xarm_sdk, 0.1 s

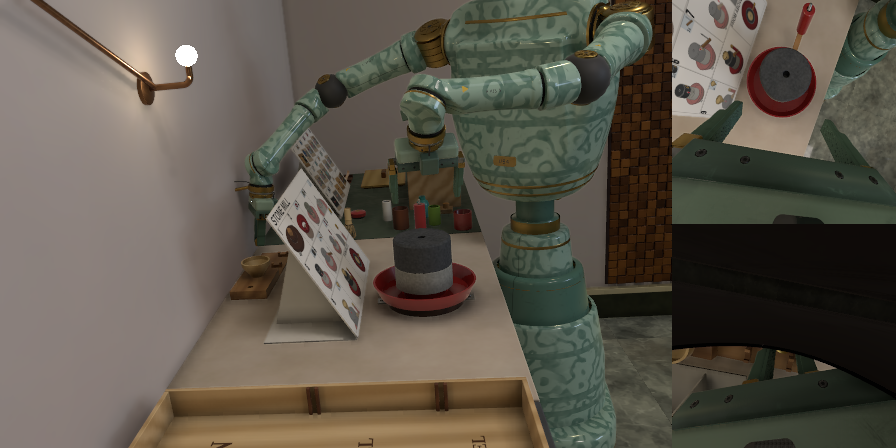R 482 -561 64, 15 -9 -99, -49 -87 0, 25. L 528 42 270, -30 -29 -91, -70 71 1, 110. Base. Camera 1510 770 603, -67 -68 -30, -68 72 -10
right.set_servo_cartesian([482.1, -560.6, 63.8, 179.9, -9.9, -29.3])
right.set_gripper_position(197)
left.set_servo_cartesian([528.1, 41.5, 270.5, 179.7, -24.3, -135.3])
left.set_gripper_position(850)
base.move(0.0, 0.0, 0.0)

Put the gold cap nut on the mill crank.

right.set_servo_cartesian([479.7, -558.0, 65.8, 180.2, -10.3, -28.1])
right.set_gripper_position(136)
left.set_servo_cartesian([528.1, 41.9, 270.6, 179.7, -24.3, -135.3])
base.move(0.1, 0.1, 0.0)
